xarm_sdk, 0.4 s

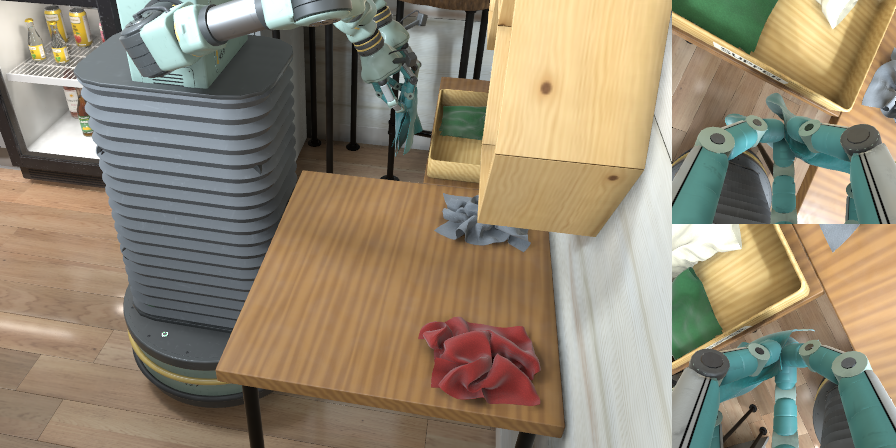R 497 0 160, 47 8 -88, -75 -49 -45, 0, tips 0 -11 146, 5 3 143, -6 5 144. L 495 107 160, 47 -9 -88, 75 -48 45, 2, tips 0 11 144, 6 -4 144, -8 -5 144. Base. Camera 622 -1298 846, -16 77 -62, 98 21 0
right.set_servo_cartesian([496.7, -0.4, 159.6, -153.1, -9.6, -61.7])
right.set_gripper_position(2)
right.move_thumb(0.0, -11.0, 145.6)
right.move_index(5.2, 2.9, 143.2)
right.move_middle(-5.7, 5.0, 144.1)
left.set_servo_cartesian([495.4, 106.9, 160.5, 152.9, -9.2, 62.3])
left.set_gripper_position(12)
left.move_thumb(0.0, 10.8, 144.5)
left.move_index(6.2, -4.0, 143.7)
left.move_middle(-7.6, -4.5, 143.8)
base.move(0.0, 0.0, 0.0)

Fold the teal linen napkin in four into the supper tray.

right.set_servo_cartesian([496.7, -1.3, 159.6, -153.1, -9.5, -61.7])
right.set_gripper_position(0)
right.move_thumb(0.0, -0.3, 140.1)
right.move_index(-4.8, -2.8, 136.3)
right.move_middle(6.0, -3.0, 136.2)
left.set_servo_cartesian([495.4, 105.8, 160.7, 153.0, -9.3, 62.3])
left.set_gripper_position(0)
left.move_thumb(0.0, 2.5, 140.3)
left.move_index(-4.1, 2.1, 137.1)
left.move_middle(3.1, 2.1, 136.7)
base.move(0.0, -1.2, 0.0)
